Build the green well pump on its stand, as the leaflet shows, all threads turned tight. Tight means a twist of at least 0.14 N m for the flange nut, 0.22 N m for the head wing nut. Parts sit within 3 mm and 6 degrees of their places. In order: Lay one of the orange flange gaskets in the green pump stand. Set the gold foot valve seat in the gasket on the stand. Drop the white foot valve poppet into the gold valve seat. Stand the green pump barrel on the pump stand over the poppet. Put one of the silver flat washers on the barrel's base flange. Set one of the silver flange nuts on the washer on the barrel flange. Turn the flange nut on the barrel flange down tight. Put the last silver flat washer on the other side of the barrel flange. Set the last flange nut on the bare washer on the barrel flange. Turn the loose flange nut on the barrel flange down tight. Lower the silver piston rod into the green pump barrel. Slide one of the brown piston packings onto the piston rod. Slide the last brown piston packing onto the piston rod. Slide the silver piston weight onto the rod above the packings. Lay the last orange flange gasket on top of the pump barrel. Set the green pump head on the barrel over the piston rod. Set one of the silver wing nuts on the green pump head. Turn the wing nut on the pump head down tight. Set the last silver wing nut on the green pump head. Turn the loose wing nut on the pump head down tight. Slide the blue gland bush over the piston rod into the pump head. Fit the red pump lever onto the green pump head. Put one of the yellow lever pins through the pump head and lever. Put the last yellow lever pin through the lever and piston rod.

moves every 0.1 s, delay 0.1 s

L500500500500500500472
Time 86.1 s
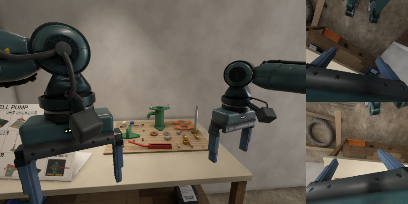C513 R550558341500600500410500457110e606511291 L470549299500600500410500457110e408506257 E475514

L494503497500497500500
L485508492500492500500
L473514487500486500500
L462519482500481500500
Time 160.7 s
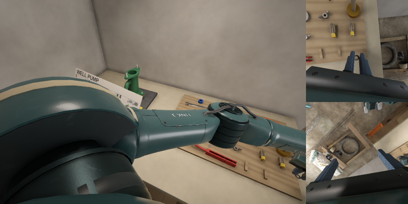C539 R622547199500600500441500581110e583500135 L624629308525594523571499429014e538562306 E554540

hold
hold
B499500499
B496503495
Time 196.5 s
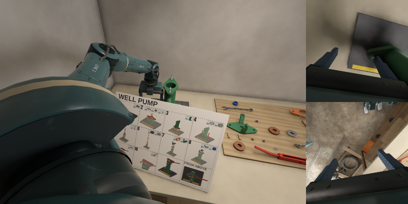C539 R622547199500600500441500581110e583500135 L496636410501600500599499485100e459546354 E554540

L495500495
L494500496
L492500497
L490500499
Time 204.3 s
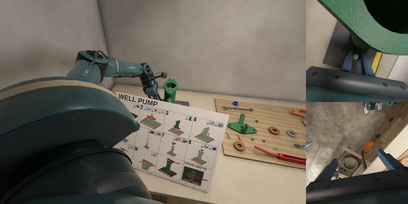C539 R622547199500600500441500581110e583500135 L506631410542591499497500400022e449550351 E554540

L486459499499498500506
L495450497499497500500
L504444494500496501500
L513443490500494501500
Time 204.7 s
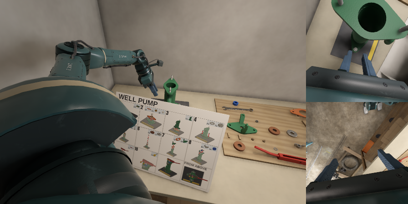C539 R622547199500600500441500581110e583500135 L504611409541591500501500400028e439542348 E554540

L518446487500492501500
L526455480500488501500
L535465474499483501500
L541482469499480501500
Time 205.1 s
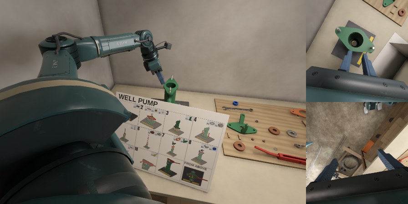C539 R622547199500600500441500581110e583500136 L514592401539592507518500402028e436539347 E554540

L544495467499479501500
L539508470499481501500
Re500500500 L532516475499484500500e517498507
L521520483499489500500
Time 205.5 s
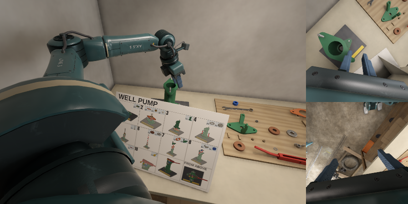C539 R622547199500600500441500581110e583500136 L530594388534592516544500410028e442539350 E554540

L513516490500493500500
L506511495
hold
hold
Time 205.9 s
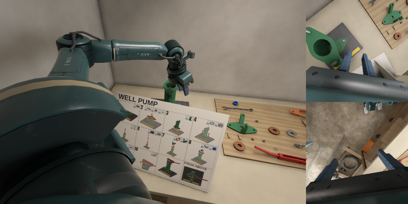C539 R622547199500600500441500581110e583500136 L534598386533592519549500413028e445539351 E554540

hold
B501499500
B505495500
B510490500
B515484500
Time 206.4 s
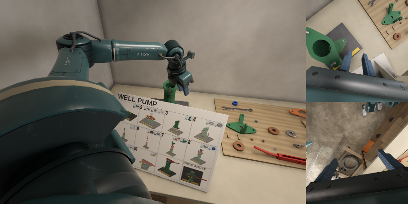C539 R623547199501600500441500581110e584500135 L534598386534592518549499413028e445539351 E554540

B520479499
B525474499
B529471500
B532468500
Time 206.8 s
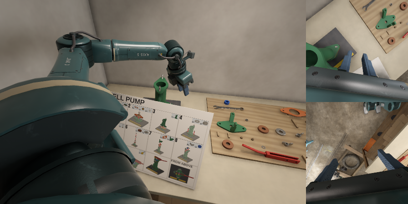C539 R622547199501600500441500581110e583500136 L534598386534592518549500413028e445539351 E554540

B534465499
B536463499
B537462499
B537462500
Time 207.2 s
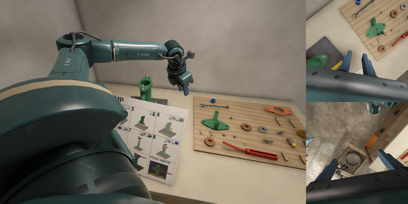C539 R622547199500600500441500581110e583500136 L534598386533592518549500413028e444539351 E554540

B537462500
B535464499
B532467499
B529470499
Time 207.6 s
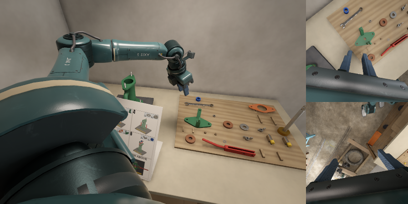C539 R622547199500600500441500581110e583500136 L534598386533592518549500413028e444539351 E554540

B526473500
B522477500
B517483500
B512488500
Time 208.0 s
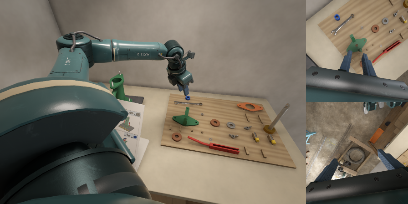C539 R622547199500600500441500581110e583500136 L533598386533592519549500413028e444539351 E554540

B507493500
hold
hold
hold
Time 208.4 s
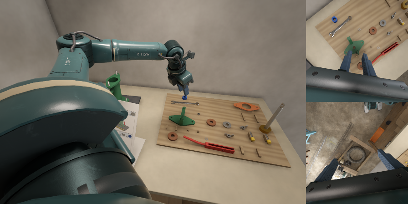C539 R622547199500600500441500581110e583500136 L534598386533592518549500413028e444539351 E554540

hold
hold
L507508495500497500500
L513517489500493500500
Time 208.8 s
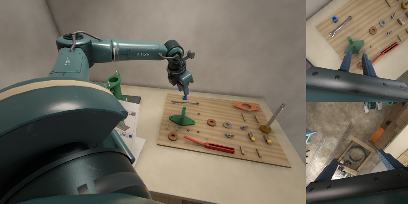C539 R622547199500600500441500581110e583500136 L535599385533592519550500414028e445539351 E554540

L521528483499490501500
L527535480499487501500
L532541475500485501500
L533543473500483501500
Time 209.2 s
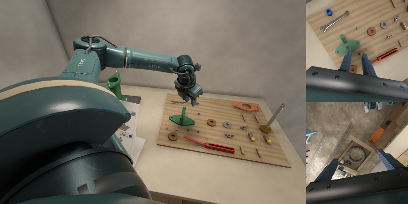C539 R622547199500600500441500581110e583500135 L545613377528593523565499424028e457543354 E554540

L533544473499482500500
L532543474499483500500e548519498
L530540475499485500500e547519495
L526533479500487500500
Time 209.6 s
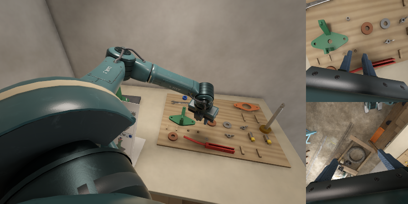C539 R622547199501600500441500581110e583500135 L559631366521594528581499441028e477551353 E554540

L519526484500489500500
L514518488499492500500
L507509494
L502503498500499500500
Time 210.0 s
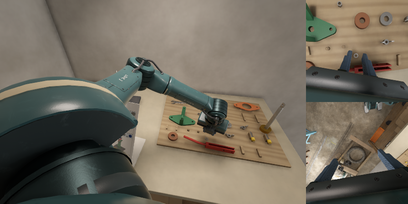C539 R622547199500600500441500581110e583500136 L565639361517594529587499451028e487556351 E554540

L500500500
hold
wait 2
L500501500
L500504500
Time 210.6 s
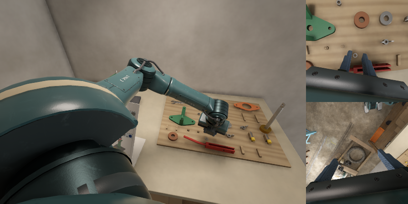C539 R622547199500600500441500581110e583500136 L565639361517594529587499451028e487556351 E554540

L500506500
L500506500
L500506500
L500506500
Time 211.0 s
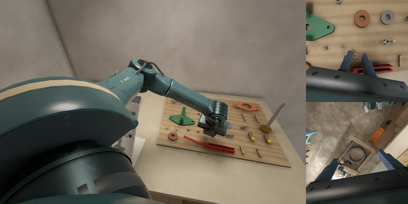C539 R622547199500600500441500581110e583500136 L565642361517594529587499451028e488558350 E554540

L500506500
L500506500
L499506500
L499506500
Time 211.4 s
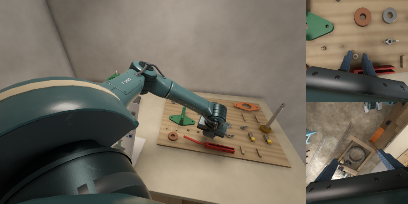C539 R622547199500600500441500581110e583500136 L565644361517594529587499452028e488559350 E554540

L500505500
L501505500
L500506500
L500506500
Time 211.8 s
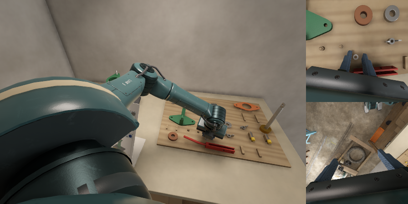C539 R622547199500600500441500581110e583500136 L565647361518594529587499451028e489560349 E554540

L499505501
L500503500
L500503500
L500503500
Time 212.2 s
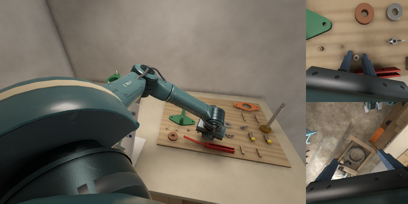C539 R622547199500600500441500581110e583500136 L565648361517594529587499452028e489561349 E554540

hold
L500500500
hold
hold
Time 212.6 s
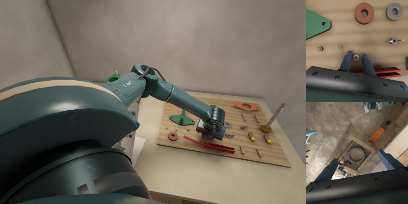C539 R622547199500600500441500581110e583500136 L565648361517594529587499452028e489561349 E554540

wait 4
L500501500500500500482
hold
hold
hold
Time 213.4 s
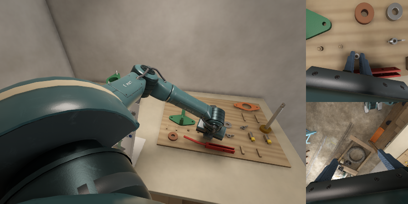C539 R622547199500600500441500581110e583500136 L565648361517594529587499452014e489561349 E554540

hold
hold
L500493500
L500484500
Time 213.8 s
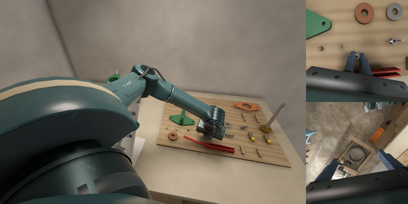C539 R622547199500600500441500581110e583500136 L565647361518594529587499451010e489561349 E554540

L499477501
L500475501
L501484500
hold
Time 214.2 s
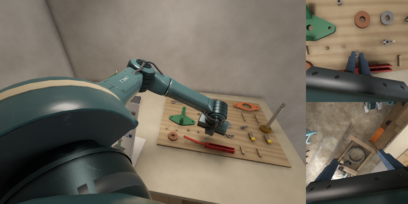C539 R622547199500600500441500581110e583500136 L565638361518594529587499451010e487557351 E554540

L500500500
L500500500500500500518
hold
hold
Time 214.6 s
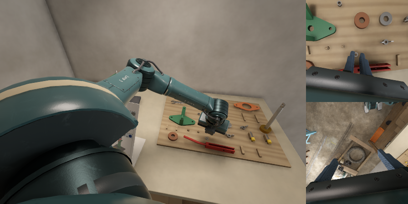C539 R622547199500600500441500581110e583500136 L565638361518594529587499451023e487557351 E554540

hold
hold
L500501500
L500503500
L500505500
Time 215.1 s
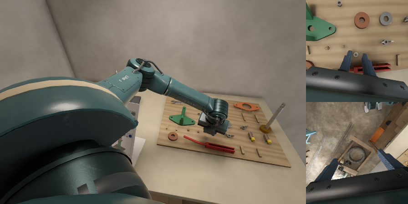C539 R622547199500600500441500581110e583500136 L565639361518594529587499451028e487557351 E554540

L500506501
L501506501
L501506501
L501506500
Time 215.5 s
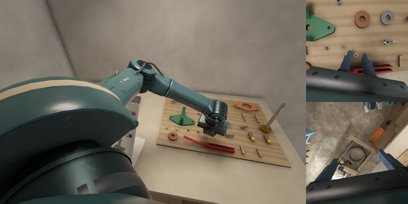C539 R622547199500600500441500581110e583500136 L565641361517594529587499451028e487558350 E554540

L500506500
L500506501
L500506501
L501506500
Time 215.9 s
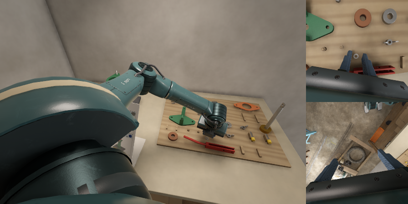C539 R622547199500600500441500581110e583500136 L565644361517594529587499452028e488559350 E554540

L501506500
L500506500
L500506500
L500506500
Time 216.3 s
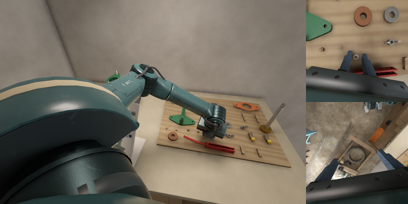C539 R622547199500600500441500581110e583500136 L566647361517594529587499451028e489561349 E554540

L500505500
L500504500
L500503500
L500503500
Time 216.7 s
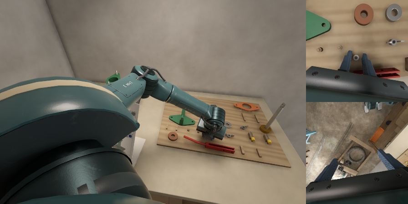C539 R622547199500600500441500581110e583500136 L566648361518594529587499452028e489562349 E554540

hold
L500500500
hold
hold
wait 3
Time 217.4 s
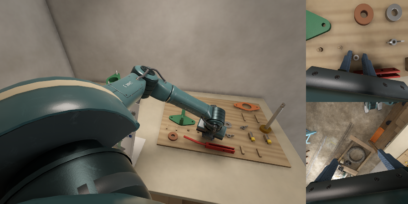C539 R622547199500600500441500581110e583500136 L566648361517594529587499452028e489562349 E554540

hold
L500501500500500500484
hold
hold
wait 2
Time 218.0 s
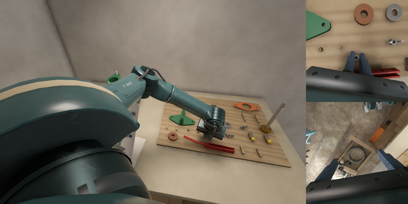C539 R622547199500600500441500581110e583500136 L566648361517594529587499452014e489562349 E554540

hold
L500493500
L500484500
L500475501
L500474500
L500477500
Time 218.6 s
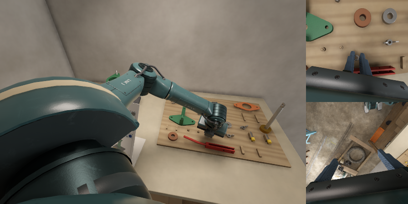C539 R622547199500600500441500581110e583500136 L565641361518594529587499451014e487558350 E554540

L500483500
L500490500
hold
hold
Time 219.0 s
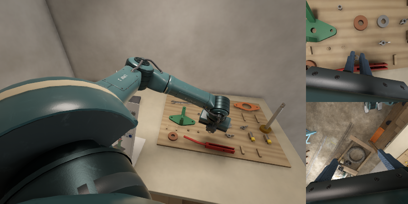C539 R622547199500600500441500581110e583500136 L565635361518594529587499451014e486556351 E554540

hold
B500500497
B500500487
B500500472
B500500457
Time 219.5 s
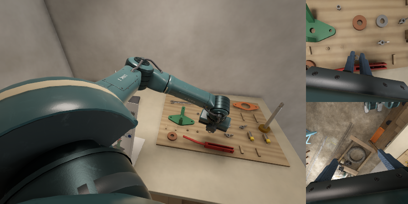C540 R622547199500600500441500581110e582500134 L565635361518594529587499451014e488556351 E554540

B500501445
L500500500 B499501434
B499501428
B499501426
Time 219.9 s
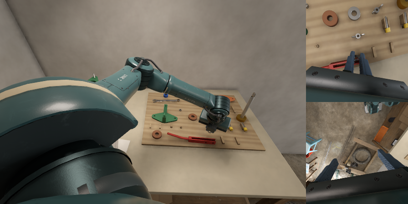C539 R622547199500600500441500581110e581500133 L565635361517594529587499451014e489556351 E554540

B500501425
B500500427
B500500435
B500501445
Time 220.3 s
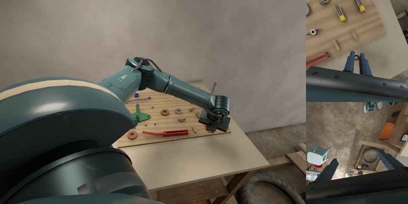C539 R622547199500600500441500581110e581500134 L565635361517594529587499451014e489556351 E554540

B500501455
B500500470
B500500485
hold
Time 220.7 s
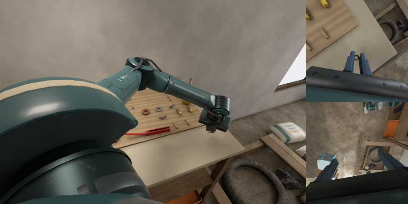C539 R622547199500600500441500581110e583500135 L565635361517594529587499451014e486556351 E554540

hold
hold
hold
hold
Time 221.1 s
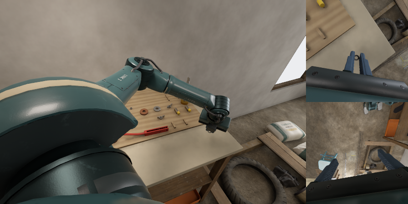C539 R622547199500600500441500581110e583500135 L565635361517594529587499451014e486556351 E554540

hold
L488499501500496500500
L473498503501492500500
L457497505501487499500
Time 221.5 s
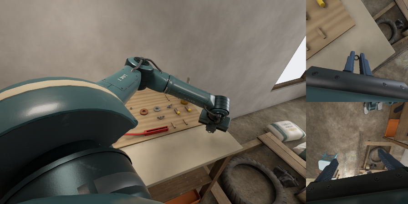C539 R622547199500600500441500581110e583500136 L562635362516594530589499455014e482555352 E554540

L447496506501484499500
L440495507501482500500
L434495507502480500500
L433496507502479500500
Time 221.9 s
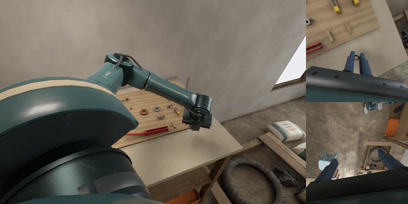C539 R622547199500600500441500581110e583500136 L539633364509593535597499477014e462553353 E554540

L434496506501480500500
L433495507501480500500
L432495506502480500500
L433495506502479501500
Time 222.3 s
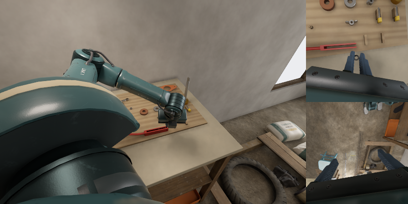C539 R622547199500600500441500581110e583500136 L511631367499592539600498506014e441547349 E554540

L433495506501479501500
L434495506501480501500
L432495506502480501500
L433496506502480501500e464482475
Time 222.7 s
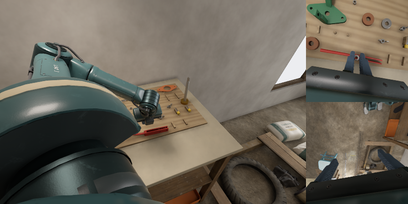C539 R622547199500600500441500581110e583500136 L483629369487591539594499535014e424539340 E554540

L434496505501480501500e466483472
L433495505501479501500e470484471
L432495505501479502500e473484471
L432496505501480502500
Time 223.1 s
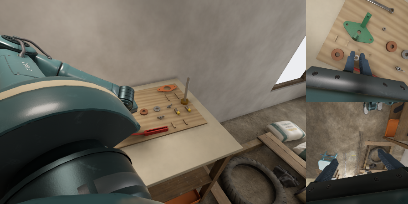C539 R622547199500600500441500581110e583500136 L455627371475590535579499561014e411533327 E554540

L434496505501480501500
L434496505501480502500
L433496504501480502500
L433496504501480502500e489494481
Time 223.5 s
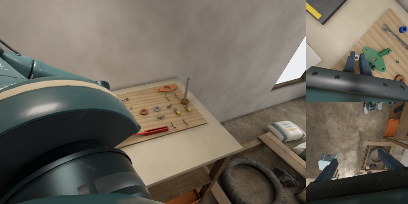C539 R622547199500600500441500581110e583500136 L427625373464589527558499581014e405527318 E554540

L433495504501480502500
L434496504501480502500
L433496504501479502500
L434496504501479502500e498504498
